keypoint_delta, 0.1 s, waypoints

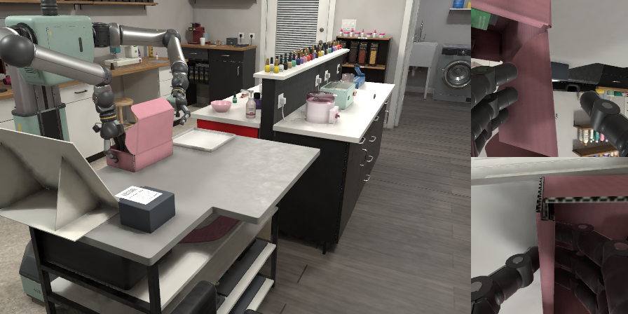R -444 546 1395, 16 99 -7, 44 0 90, 4, tips 0 -13 144, 23 10 146, 0 8 146, -23 7 145. L -252 444 1549, -3 52 -85, 100 -1 -4, 56, tips 0 37 145, 23 -36 147, 0 -36 146, -23 -46 147. Base. Camera 588, 0 36 93, 100 -1 0

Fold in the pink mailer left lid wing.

R499506500500500504496500496t500520491i500488495m500489496r500492497 L502500513517500504508500495t500499500i500500500m500499500r500501500 B500500500
